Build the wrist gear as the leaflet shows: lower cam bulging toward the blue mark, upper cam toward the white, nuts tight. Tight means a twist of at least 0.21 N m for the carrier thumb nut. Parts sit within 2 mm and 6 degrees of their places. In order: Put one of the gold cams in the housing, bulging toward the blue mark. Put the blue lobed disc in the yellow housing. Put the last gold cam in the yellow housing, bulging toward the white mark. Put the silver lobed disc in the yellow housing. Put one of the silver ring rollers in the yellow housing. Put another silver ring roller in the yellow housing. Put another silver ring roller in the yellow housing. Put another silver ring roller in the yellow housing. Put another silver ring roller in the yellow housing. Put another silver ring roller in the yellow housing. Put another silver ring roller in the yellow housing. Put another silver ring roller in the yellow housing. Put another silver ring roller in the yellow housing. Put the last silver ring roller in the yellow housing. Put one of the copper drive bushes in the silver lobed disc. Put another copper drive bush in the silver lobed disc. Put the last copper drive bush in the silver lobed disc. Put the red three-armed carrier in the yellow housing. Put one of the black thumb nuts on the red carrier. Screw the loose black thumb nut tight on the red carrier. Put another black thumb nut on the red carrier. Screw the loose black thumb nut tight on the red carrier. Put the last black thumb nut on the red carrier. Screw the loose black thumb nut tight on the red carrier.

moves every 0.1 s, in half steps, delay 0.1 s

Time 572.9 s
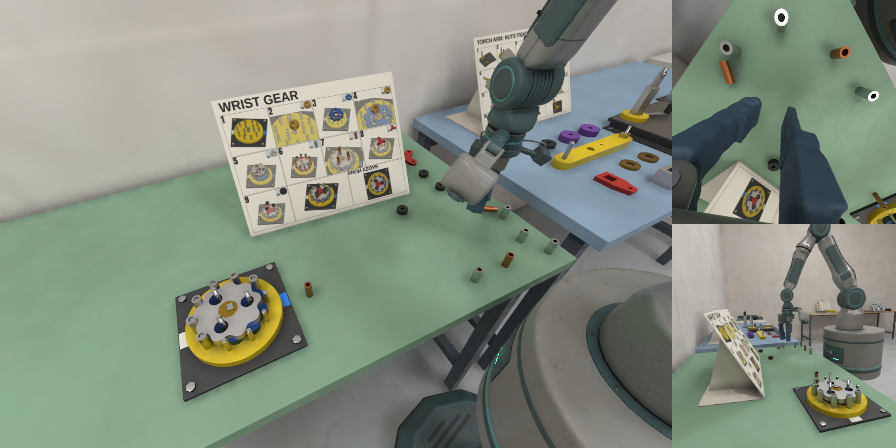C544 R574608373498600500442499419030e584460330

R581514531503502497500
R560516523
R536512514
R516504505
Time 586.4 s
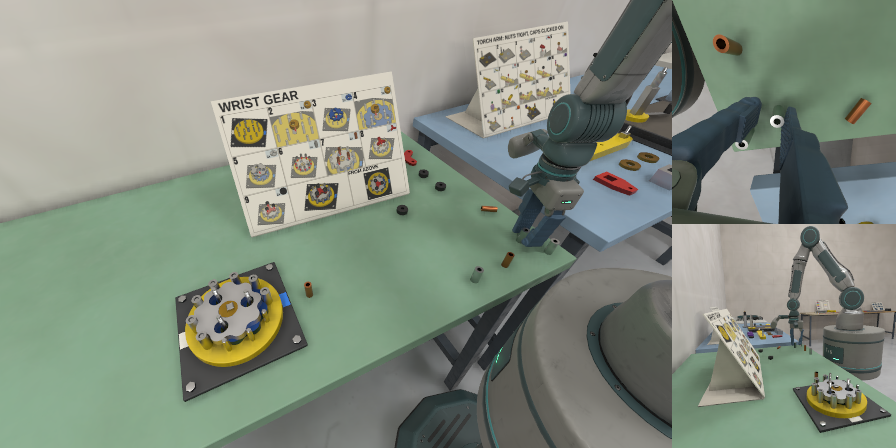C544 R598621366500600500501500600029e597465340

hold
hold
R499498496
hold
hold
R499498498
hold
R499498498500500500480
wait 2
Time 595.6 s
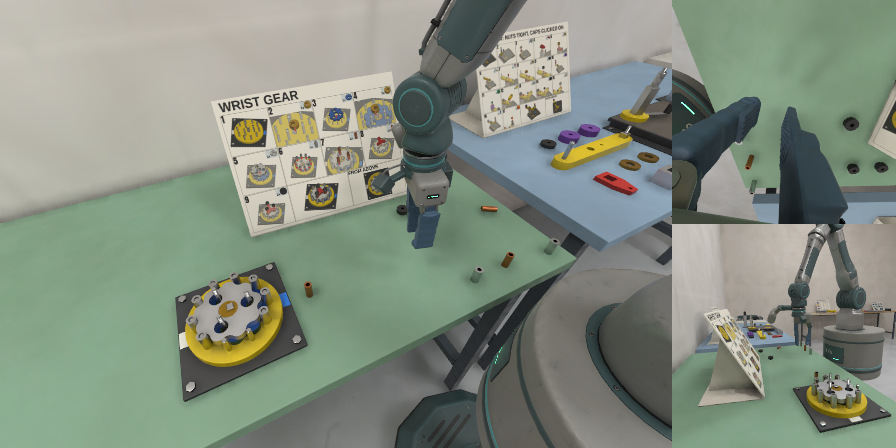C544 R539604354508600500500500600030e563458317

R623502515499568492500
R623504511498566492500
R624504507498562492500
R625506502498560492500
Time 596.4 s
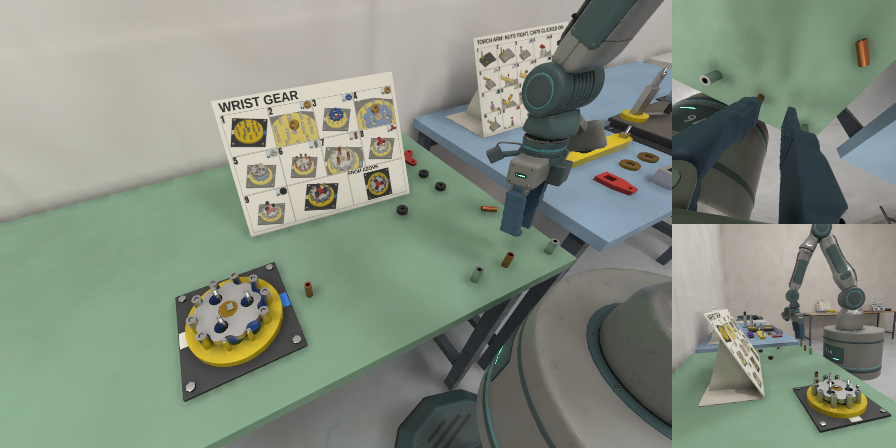C544 R592607357508599486582501558030e590458327

R586512487499528496500
R561514489498518494500
R537514492499510496500
R515506495
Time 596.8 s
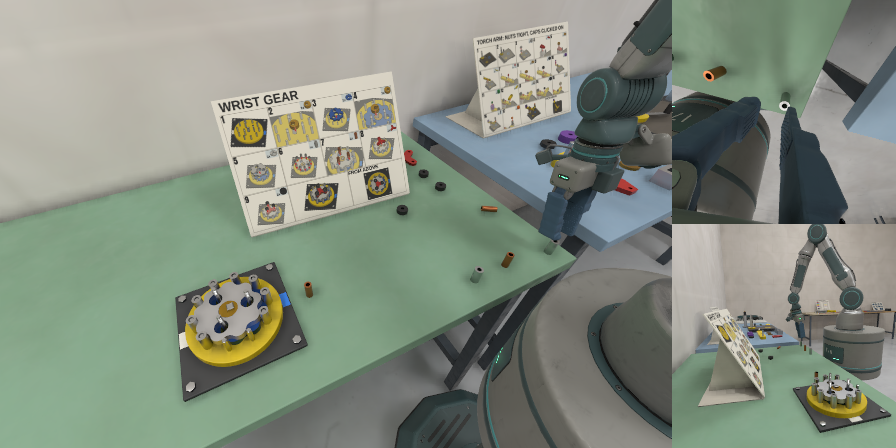C544 R611611355506598483592501538030e601460331

hold
hold
hold
hold
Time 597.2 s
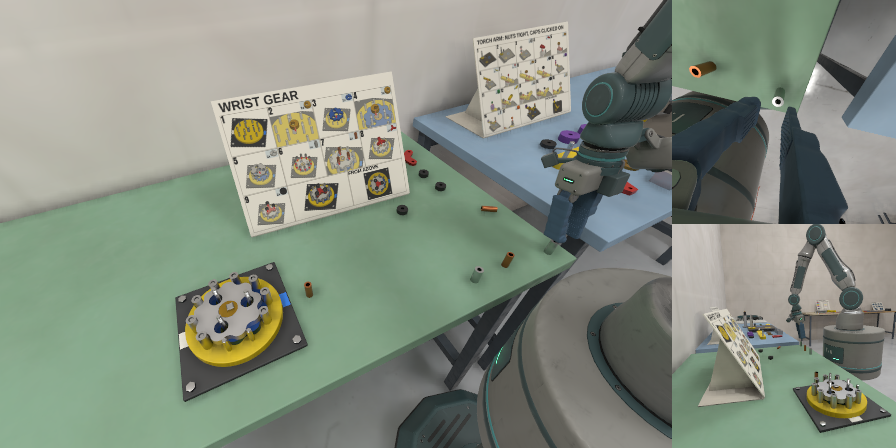C544 R613612354506598483593501537030e602460331

hold
R497500497
hold
hold
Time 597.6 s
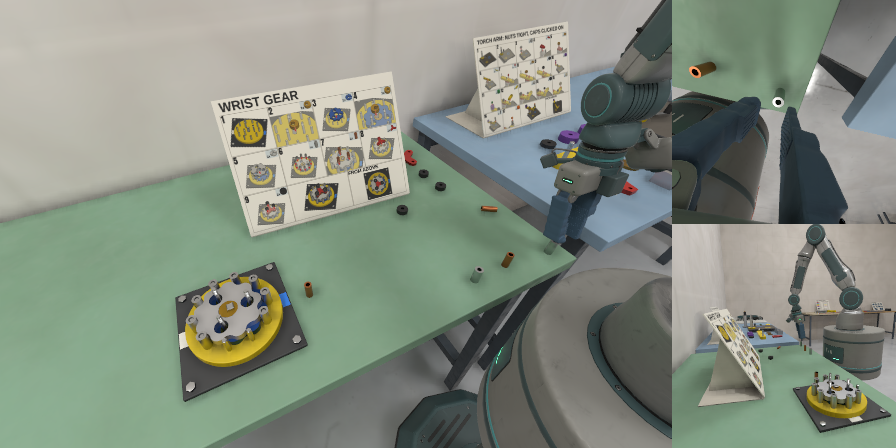C544 R613612354506598483593501537030e602460332

hold
R499522498
R499544498
R497540497
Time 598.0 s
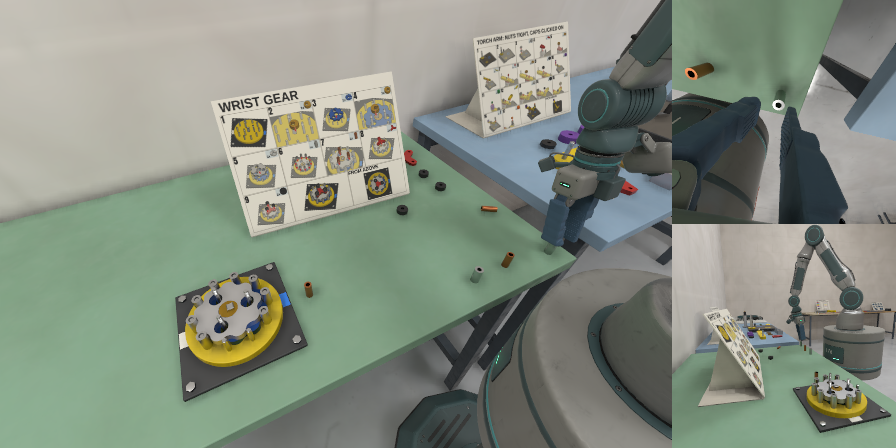C544 R612615354506598482593501537030e602462334

R494522496
R494508494
hold
hold
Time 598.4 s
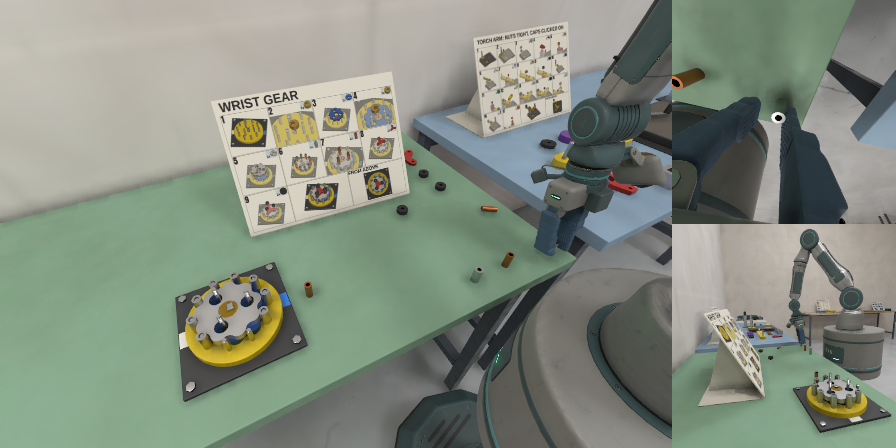C544 R611620354506598483593501537030e603466340

hold
R501498497500500500479
hold
R499498498
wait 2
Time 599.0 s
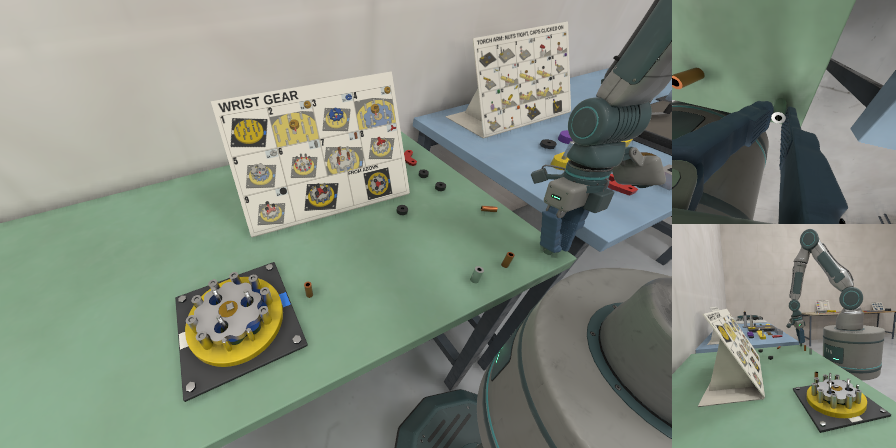C544 R612620354506598482593501537014e603466340

hold
R497488497500500500494
R491468499500496500500
R471454501502490499504
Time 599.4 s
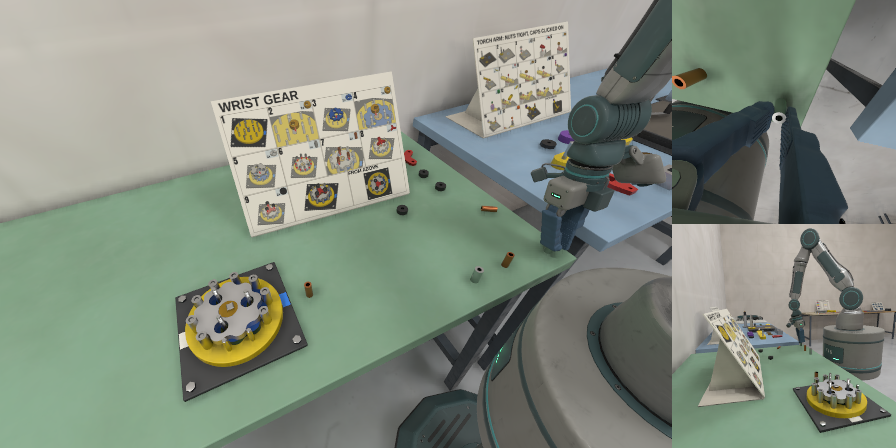C544 R611619354506598482593501537014e603465340

R440452504502484499500
R413456509500476500500
R394462509498470501500
R382468504499466503500
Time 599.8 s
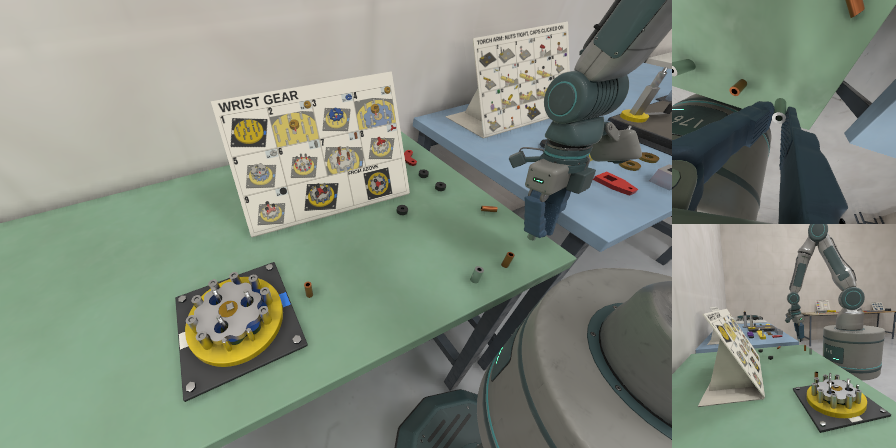C544 R597609356510598484586499551014e593459330

R378476499499462503500
R379480495499458503500
R378482493499456504500
R376484487499454504500
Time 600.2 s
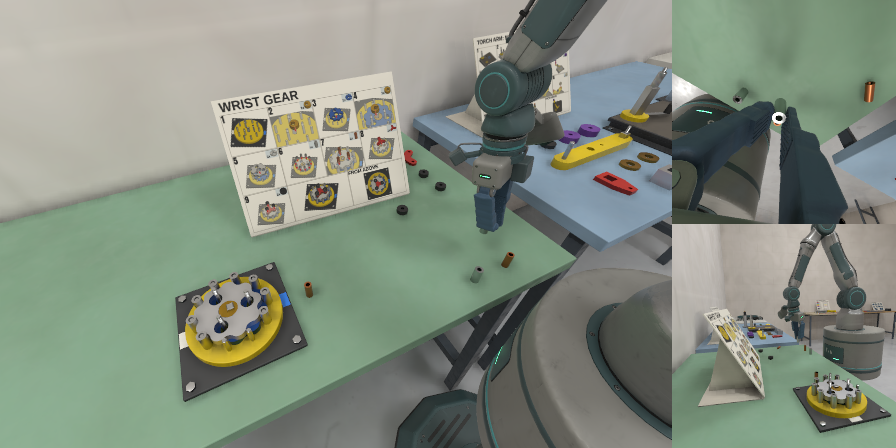C544 R570604356515598488567499574014e578457324

R377488483501452502500
R378490478501450502500
R376490473499448503500
R376492468497448503500
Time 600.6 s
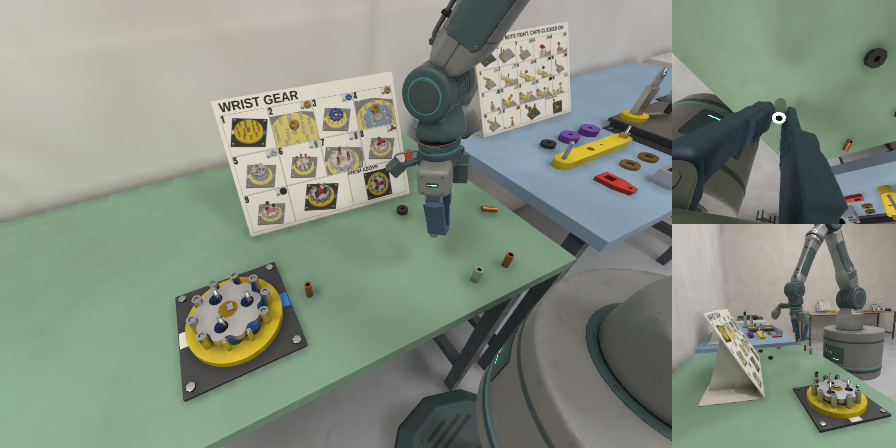C544 R543601353519598495536498593014e565458318

R380494465499448503500
R382496460499450503500
R381496456499450504500
R384496451499450503500
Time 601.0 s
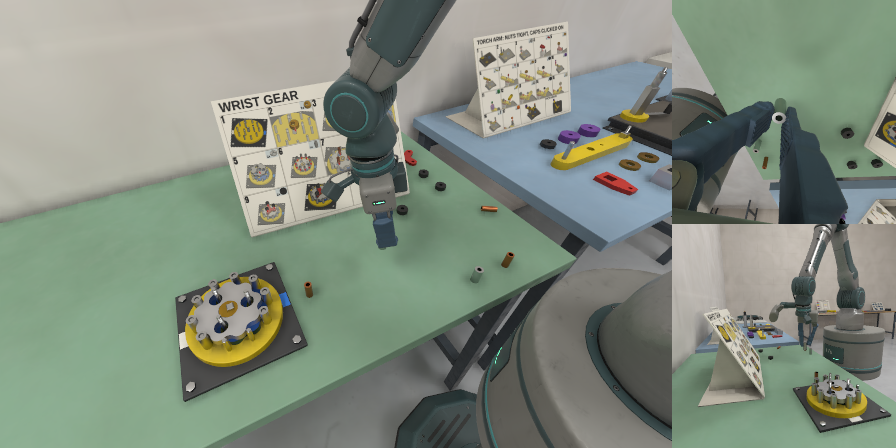C544 R517600345520598502498499600014e552461312

R386498446499450503500
R389500441499454503500
R392500438499456503500
R395502433499458503500
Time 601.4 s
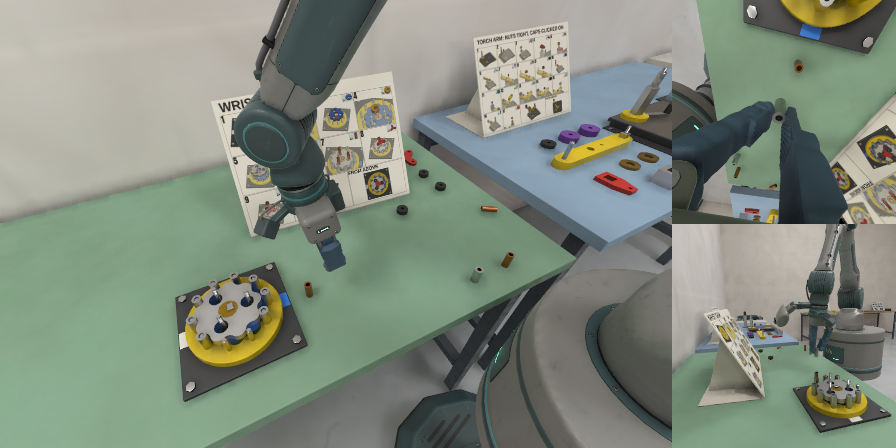C544 R492600333518598509462499593014e540465305

R398504430499462503500
R406508429499468503500
R415510433499472503500
R434514444499478503500
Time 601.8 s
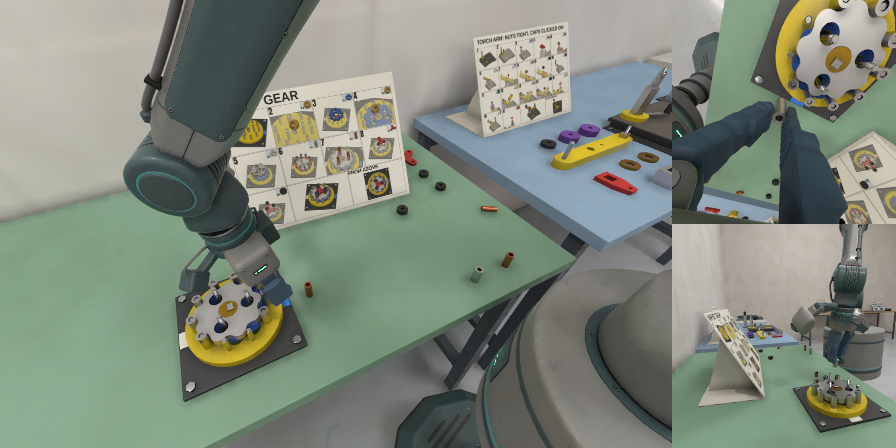C544 R470601318515598513439499579014e529471296

R453518458499486503500
R475516474499492503500
R491508490
hold
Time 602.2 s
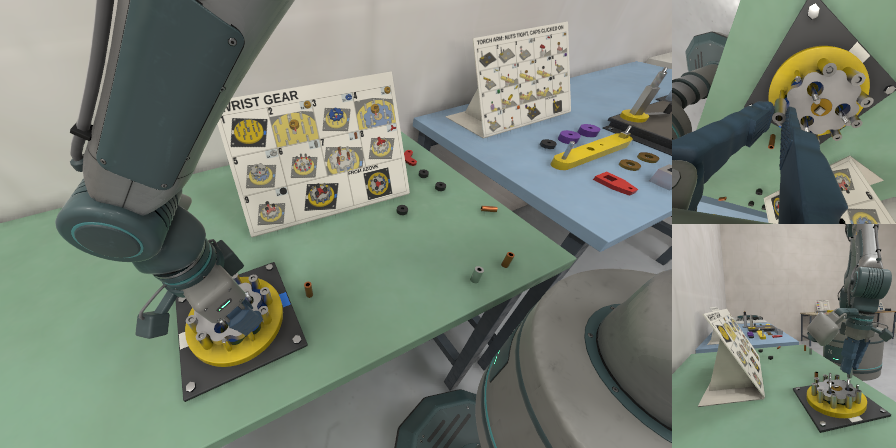C544 R461605310513598514431499573014e522477291

hold
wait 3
R504496501
hold
R504496501
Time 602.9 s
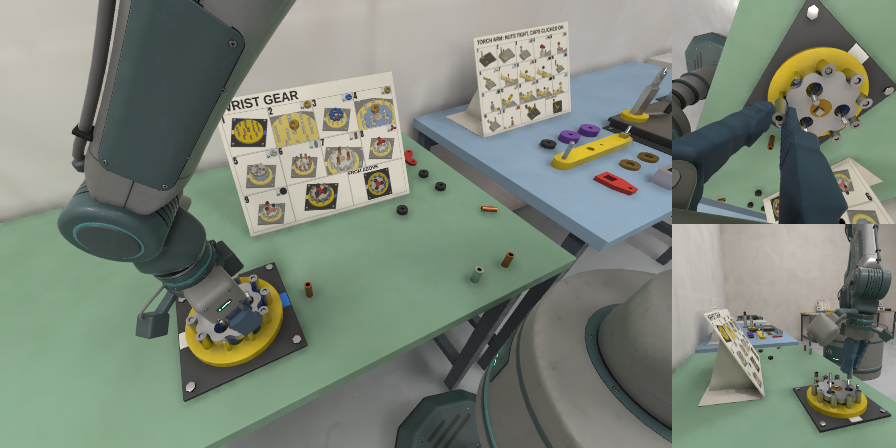C544 R461605310513598514431498573014e522477291

hold
hold
R504502499
R504506499
R504506499
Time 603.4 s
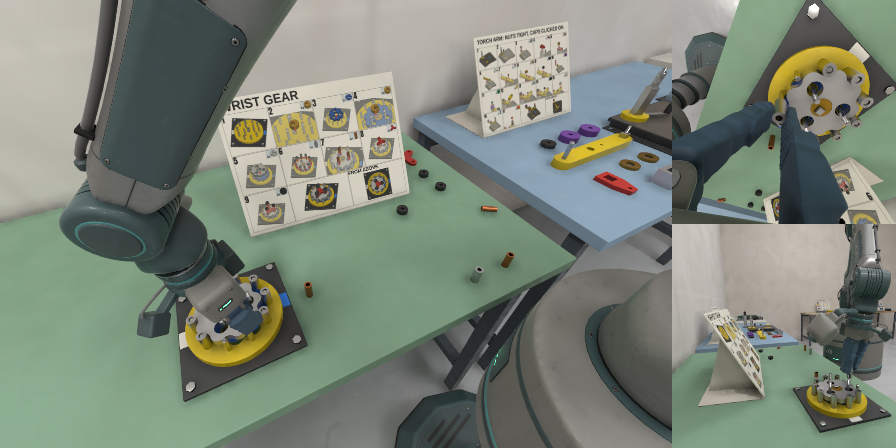C544 R461605311513598514431498573014e522477291

R504506499
R504506499
R504504499
R504506499
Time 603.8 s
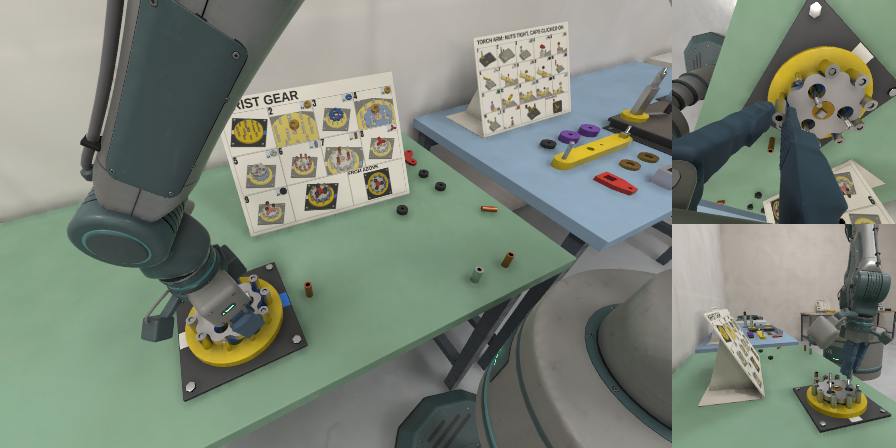C544 R461607310512598514431498573014e521478291

R504508499
R504512499
R504512499
R504510499
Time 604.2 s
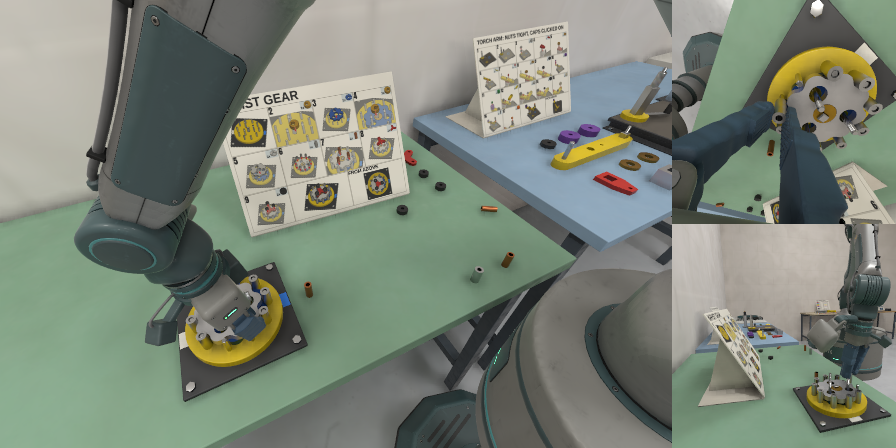C544 R461610310512598514431498573014e520479292

R504506499
R504504499
R502500499
hold
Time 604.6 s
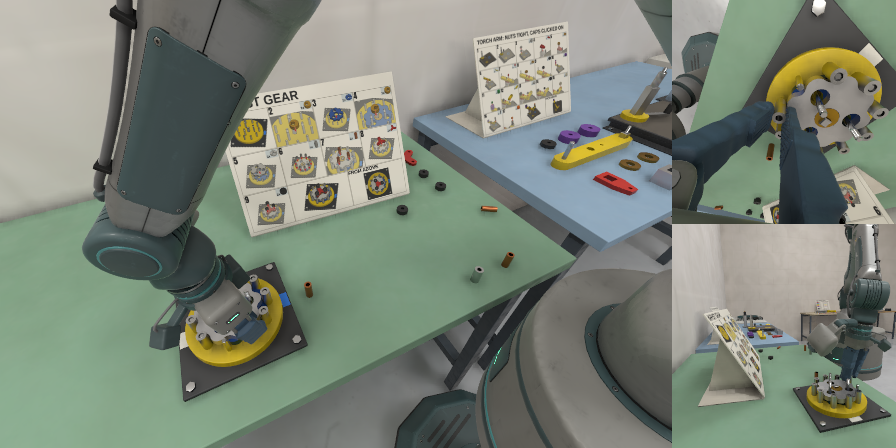C544 R461612310512598514431498573014e519480292

hold
R503498501500500500516
hold
hold
hold
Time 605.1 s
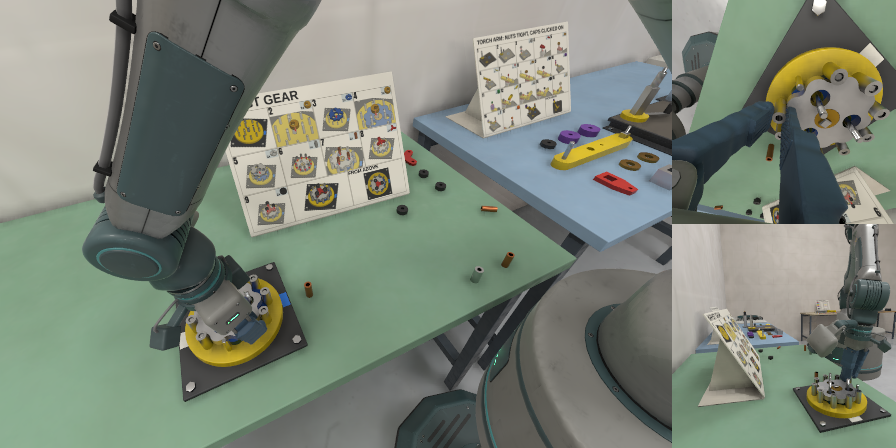C544 R461612311513598514431498573016e518481292

R502496499
hold
R500492500
R500474500
R509456501498498501500
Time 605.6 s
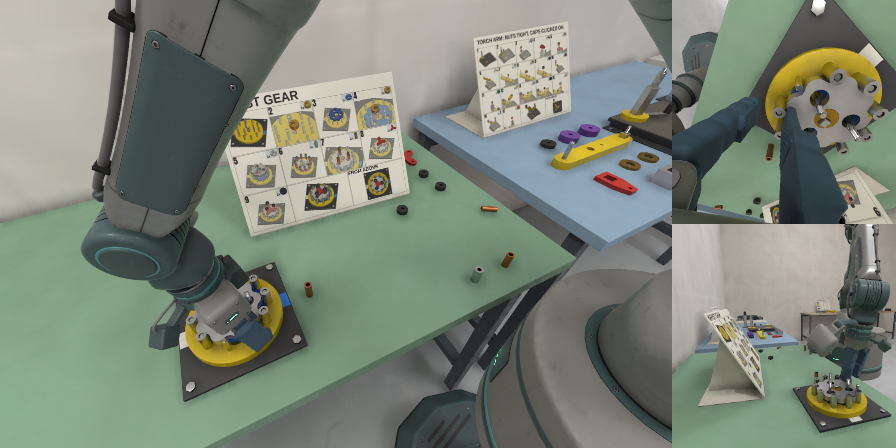C544 R461611311513598514431499573030e518480292

R543458509497492503500
R582470520494484506500
R609480526490474509500
R621488531487466511500
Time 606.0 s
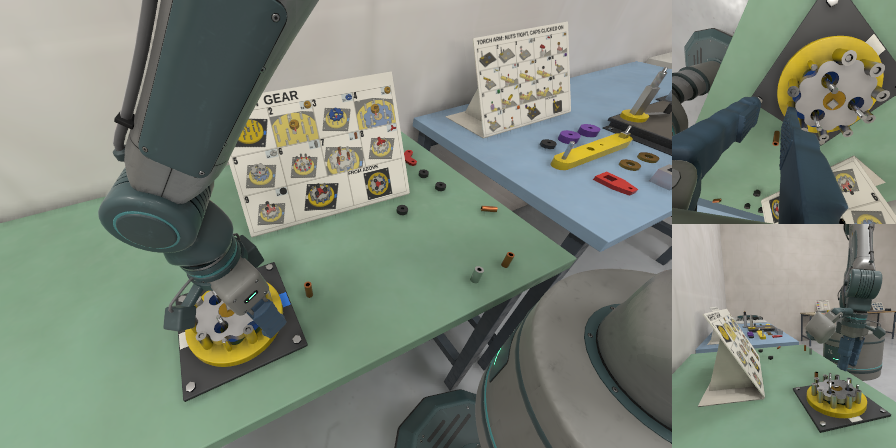C544 R469604313509599512427499568030e528472293

R623496530484462509500
R620498529482460508500
R611500525481460506500
R603500526483462505500
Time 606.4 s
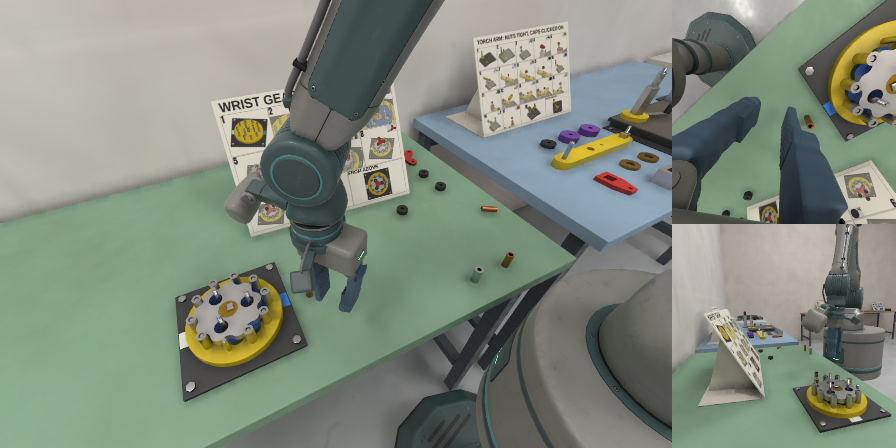C544 R495603319499600502411498545030e546460299

R600502525483462505500
R605502525480460504500
R612504527479456500500
R619506529479454498500
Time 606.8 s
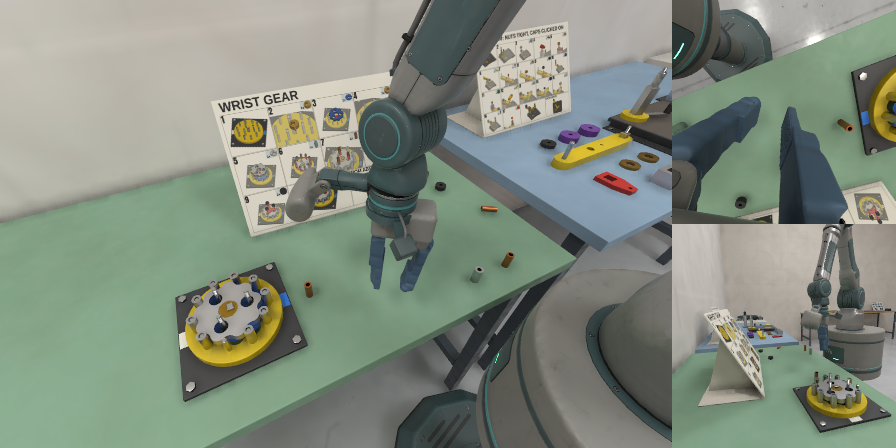C544 R518604324496599488402498518030e557457307

R625510529479456498500
R625512529480460496500
R615514526484466495500
R602514524487472494500
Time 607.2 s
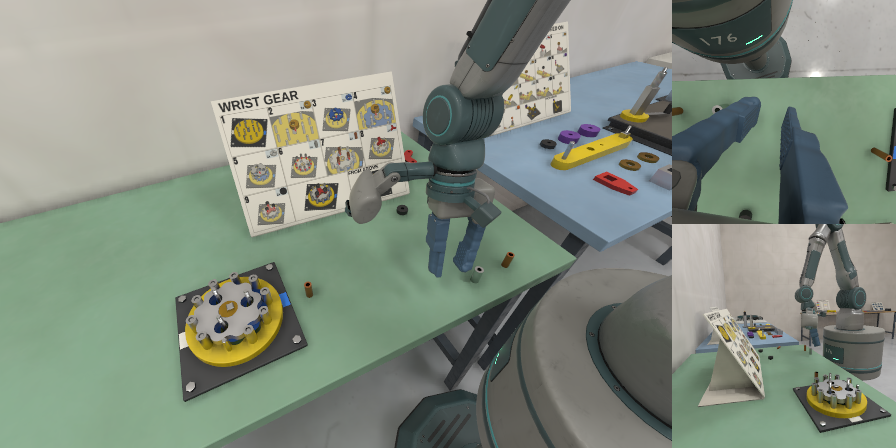C544 R544606331501596472401497486030e566458319

R579516519492478494500
R554518512496486495500
R527512506
R509504501501496496500
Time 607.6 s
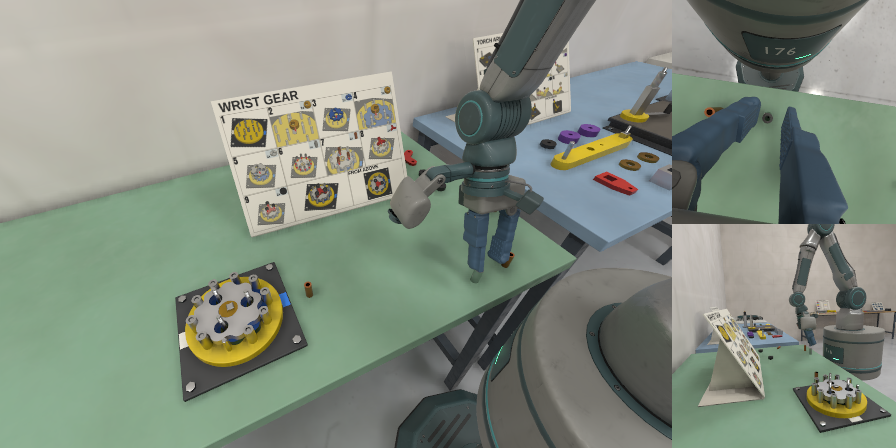C544 R561610335508594466404497472030e570461328

hold
hold
R500498500500500500500
hold
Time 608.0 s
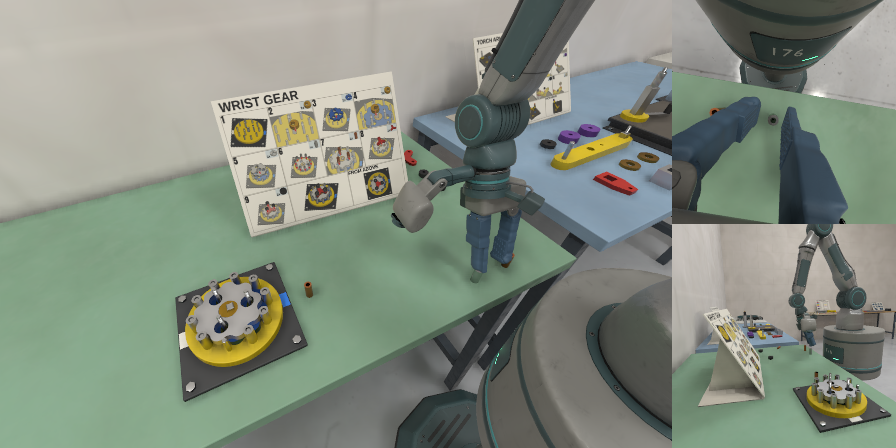C544 R562611335510594466405499470030e570461329

R501512497
R499538498
R500548500
R504534501
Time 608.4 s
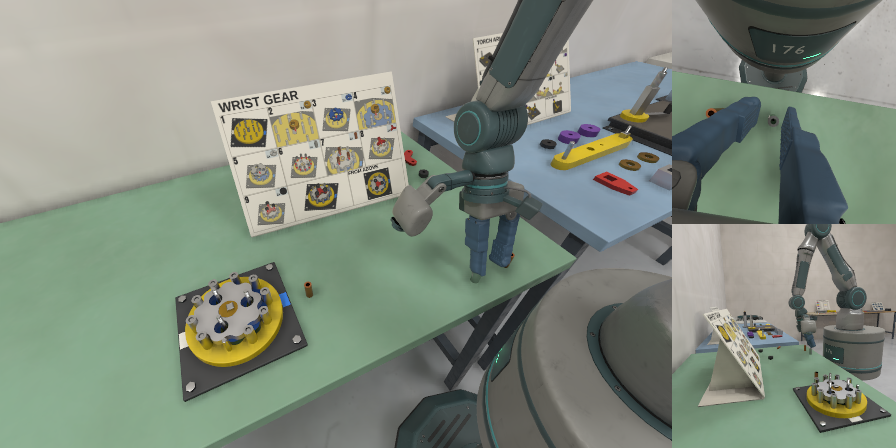C544 R562615335510593466405499470030e568464333

R508514498
hold
R501500497
hold
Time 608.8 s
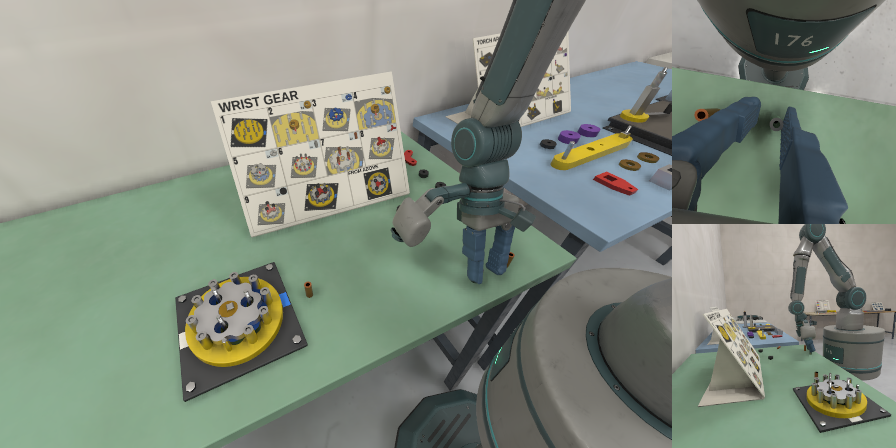C544 R563620336510593466405499470030e566468337

hold
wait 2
R499498496
hold
hold
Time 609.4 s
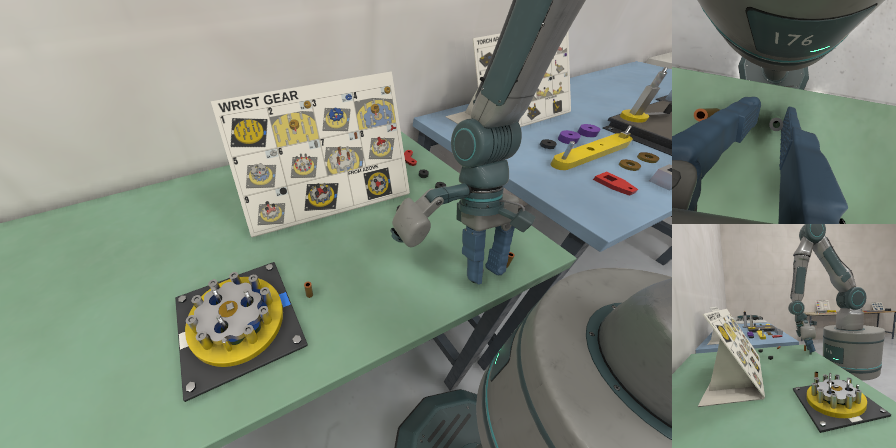C544 R563620336510594466405499470030e566468337

hold
R501498497500500500479
hold
hold
hold
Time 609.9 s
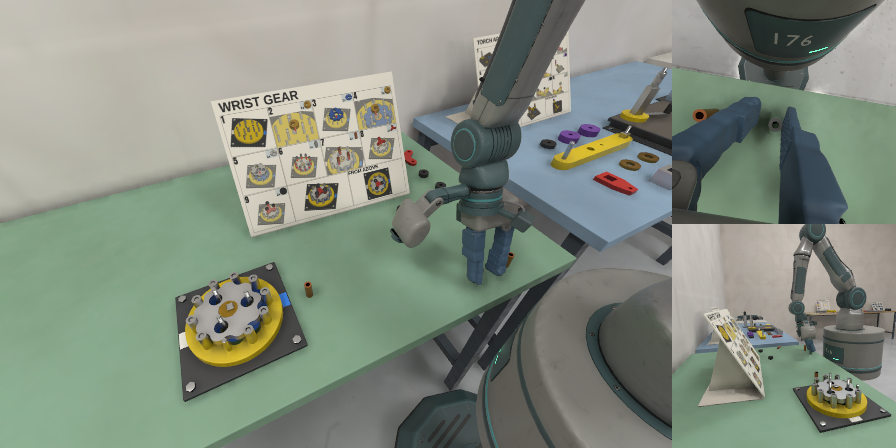C544 R563620335510593466405499470024e566468337

hold
hold
R497488499500502500494
R491468497500504500500
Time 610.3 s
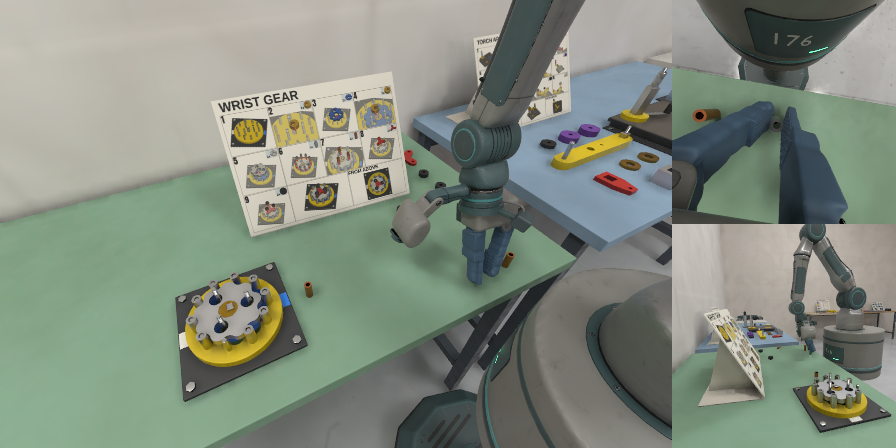C544 R563620335510593466405499470014e566468337

R474454490500510500500
R446450482500516500500
R418454474500524500500
R397460468501530502500
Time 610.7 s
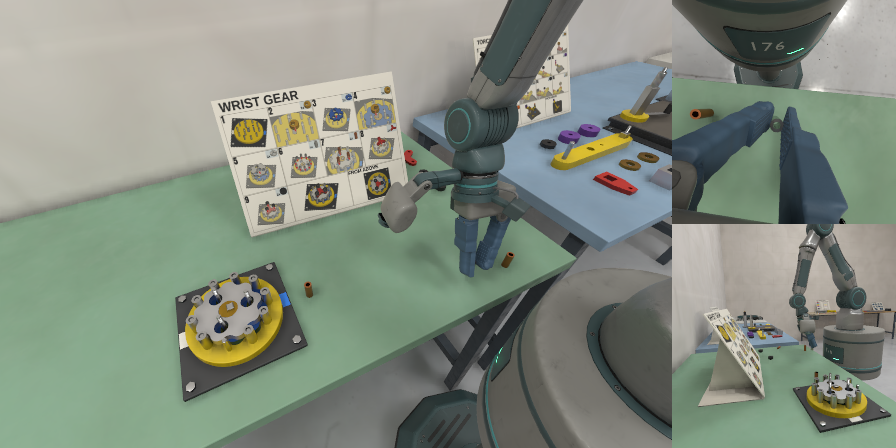C544 R554611333507594466402500479014e567462329

R386466465499536504500
R382472466497542505500
R382478466499546504500
R382480466499548504500
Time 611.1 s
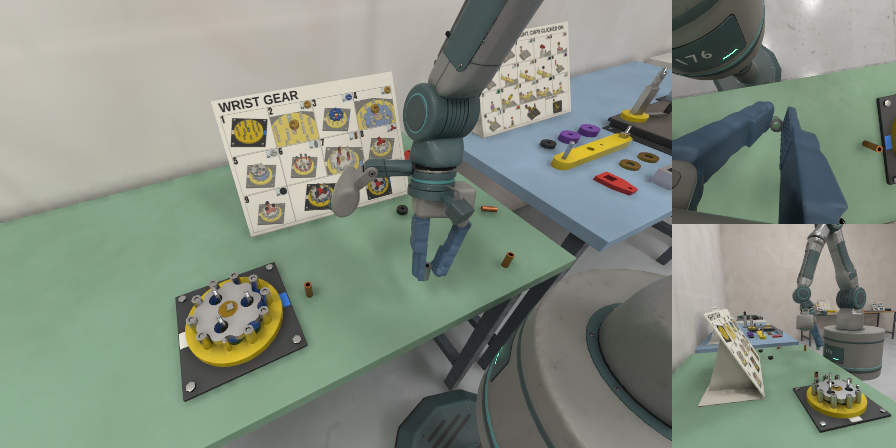C544 R530604326496594465400499508014e561459318

R382482466499548504500
R381486469499550504500
R380488467499550503500
R383490468499550504500
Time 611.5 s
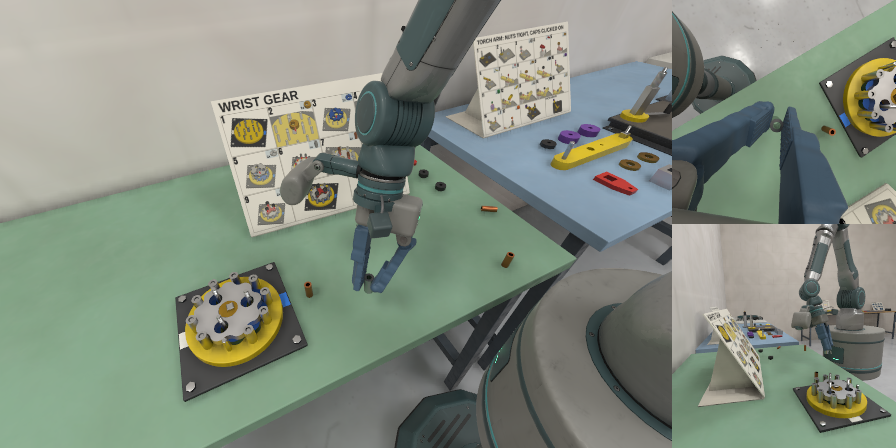C544 R504601319483594469410498543014e555459311

R383492468501548504500
R385494468501546504500
R383498468501544502500
R383500468501540502500
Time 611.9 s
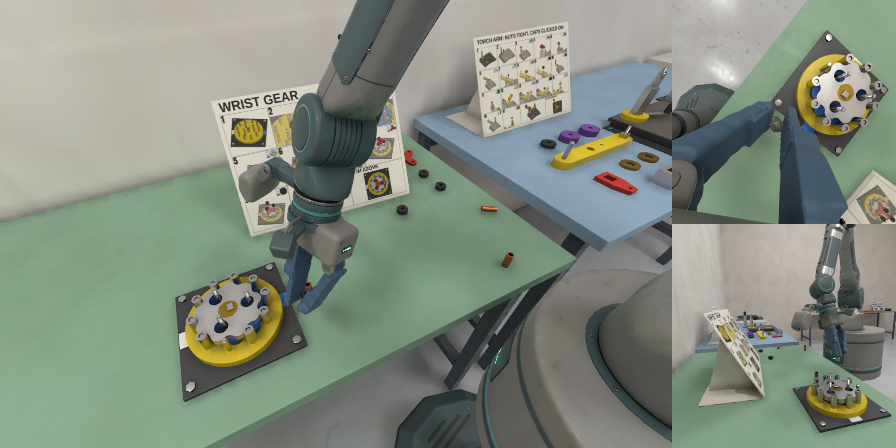C544 R478600312473593477430497571014e546461305

R392504470501536504500
R403508472501530504500
R421514477501522504500
R445520484501514502500
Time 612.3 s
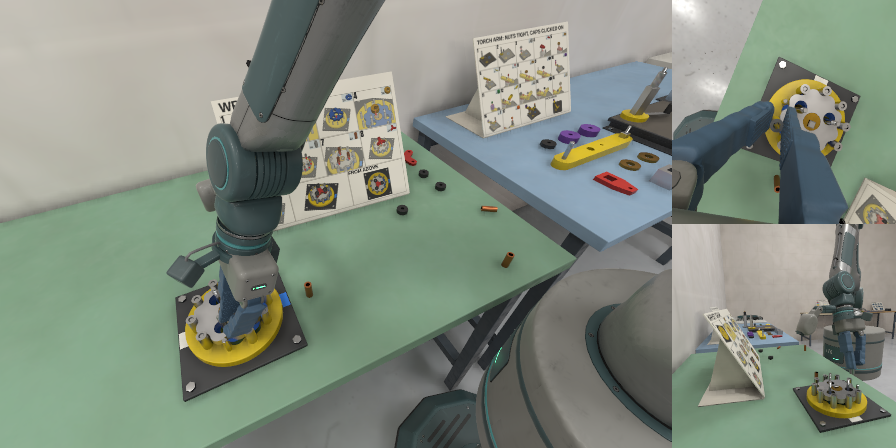C544 R455601306468593485450496586014e535467299

R468516491501508502500
hold
R500498500
hold
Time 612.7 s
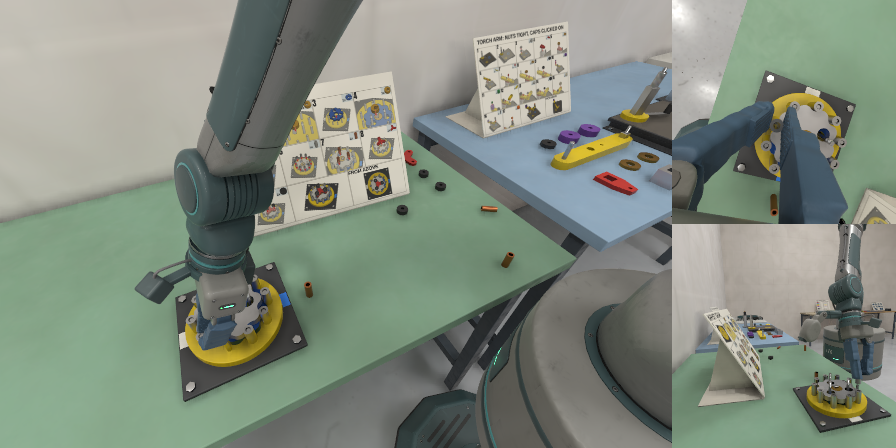C544 R449604304466593487454496589014e529471298

hold
hold
R504498501
R505498503
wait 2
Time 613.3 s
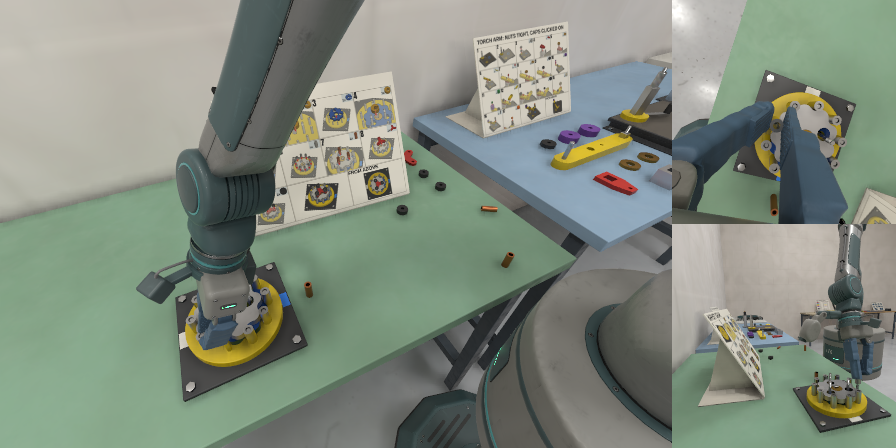C544 R449605305466593487454496589014e529471298

hold
R504502499
R506506498
R504508499
R504506499
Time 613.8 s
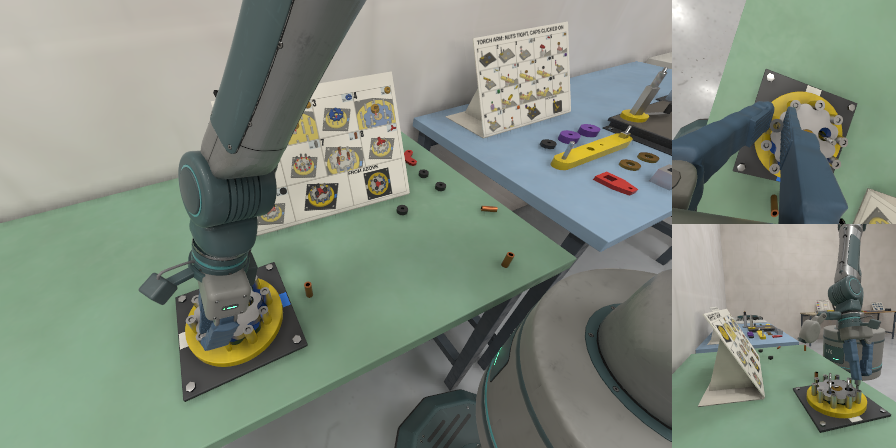C544 R449606304466593487454496589014e529472298

R504504499
R504504499
R504506499
R504508499
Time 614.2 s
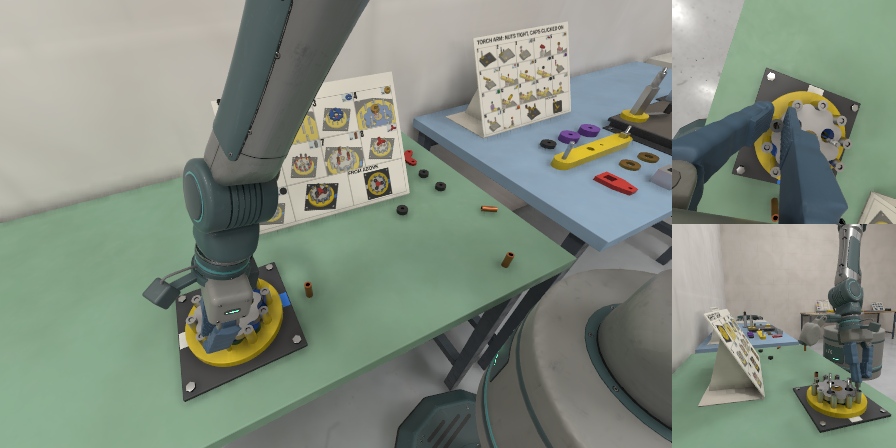C544 R449607304466593487454496589014e528472298

R504510499498500501504
R504512499
R504510499
R504504499
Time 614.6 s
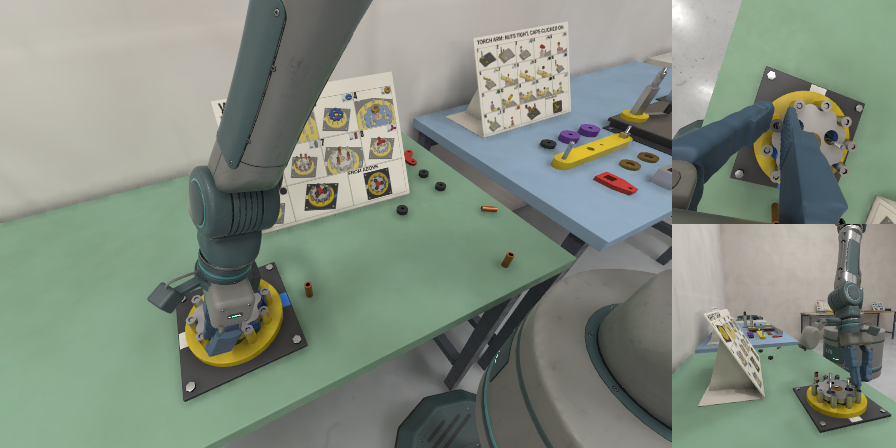C544 R449610304466593486454496589014e526474299

hold
hold
R504498499500500500516
hold
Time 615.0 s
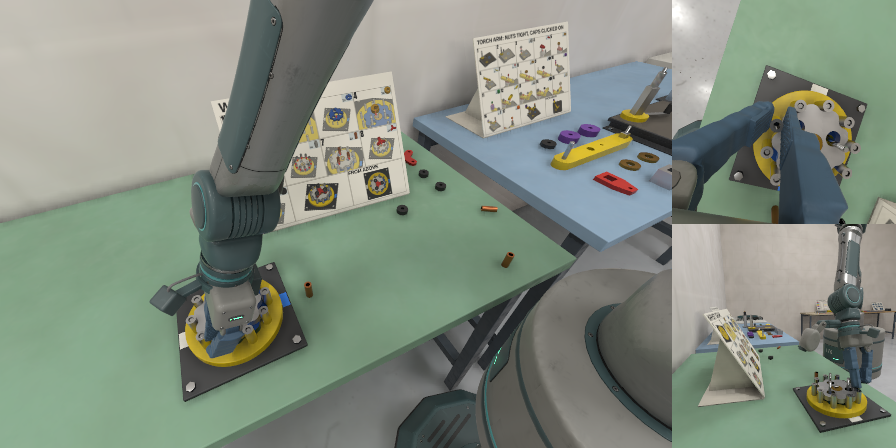C544 R449611304466593486454496589014e526475299

hold
hold
hold
R503498501
R503496501
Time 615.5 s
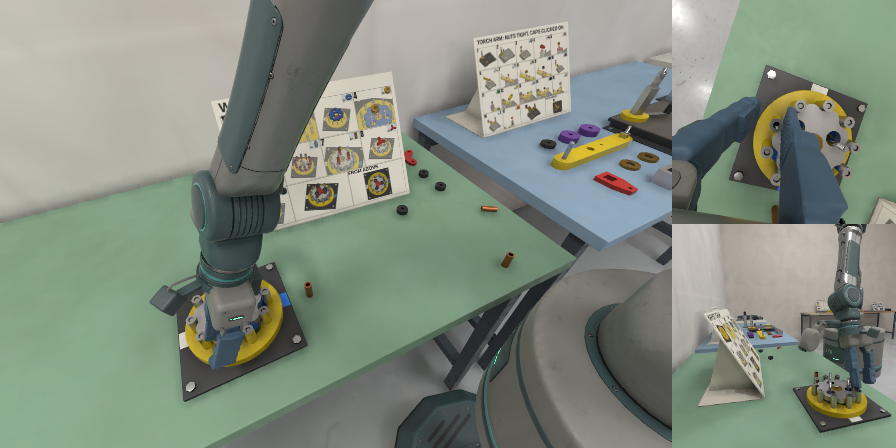C544 R449611304466593486454496589030e526475299

R501496502
R501494502
hold
hold
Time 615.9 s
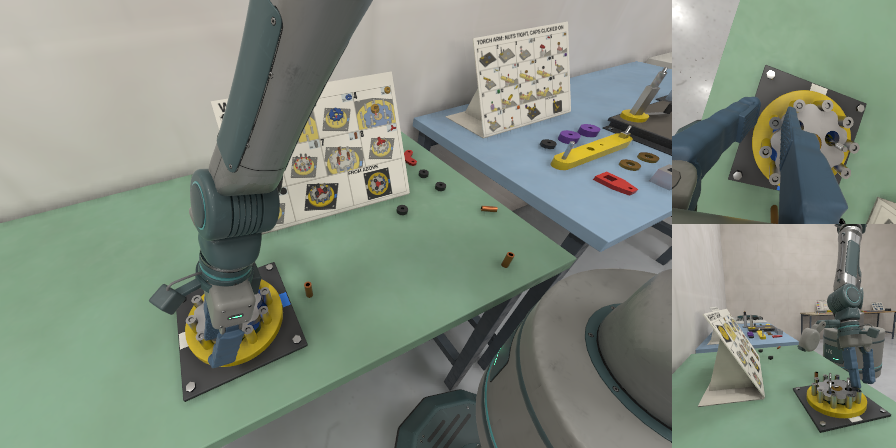C544 R449611305466593486454496589030e526475299

hold
R502490499
R502482499
R504474501
R504470501
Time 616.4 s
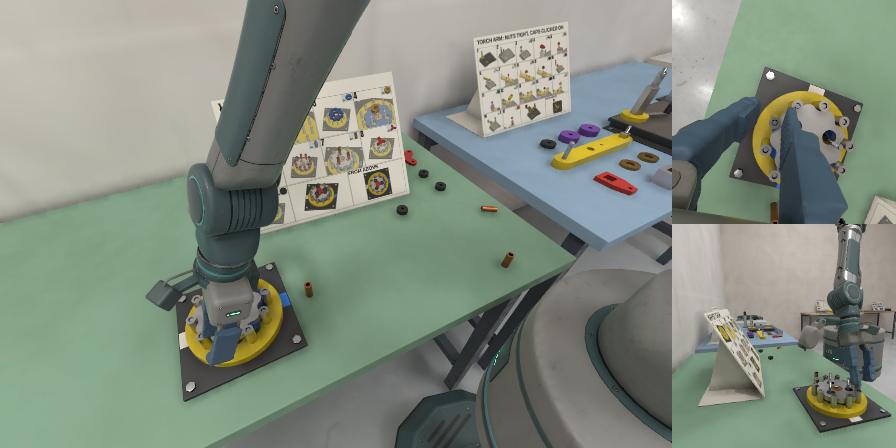C544 R449608305466593486454496589030e527474299

R503472501
R502478499
hold
hold
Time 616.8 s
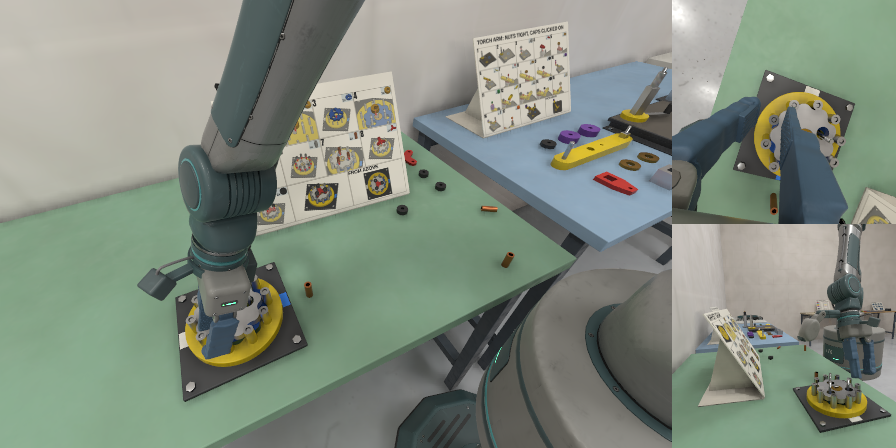C544 R449604305466593486454496589030e530471298

hold
R502488499500500500496
R505480503500498500500
R522478516503494495500
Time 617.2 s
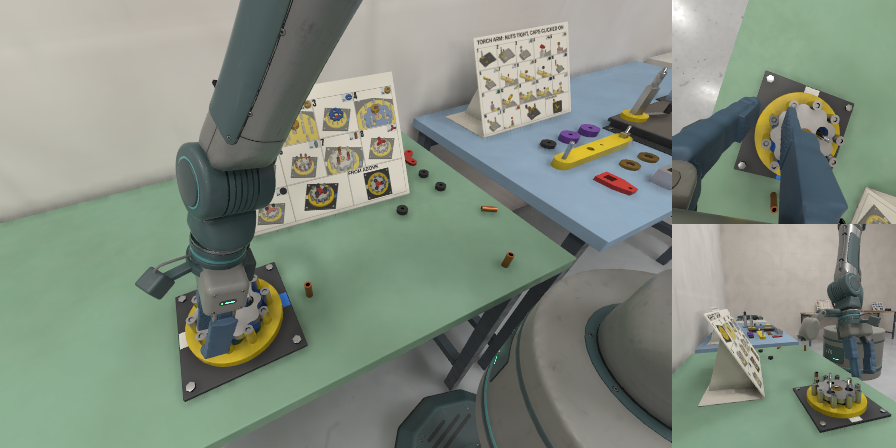C544 R449603305466593486454496589030e530471298

R541482535505490490500
R559494554508484485500
R574508567510478480500
R581518575515474474500
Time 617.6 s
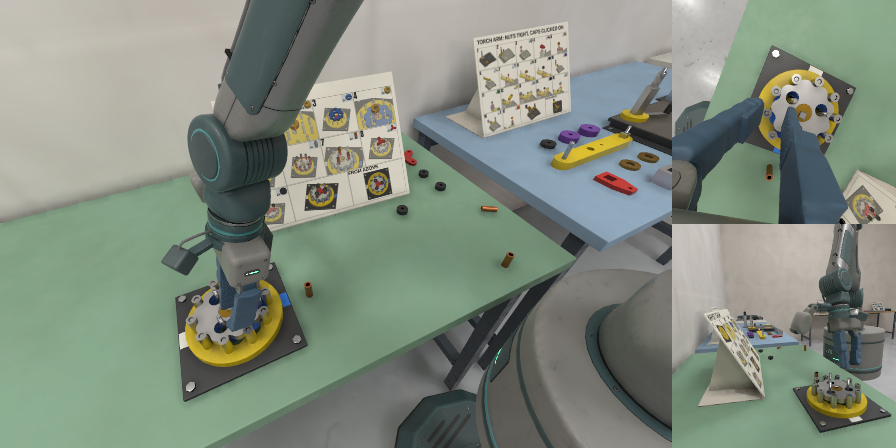C544 R459601313476596488445497584026e534468300

R583526574517472474500
R576530566518476477500
R564532557515480482500
R547532542510486486500
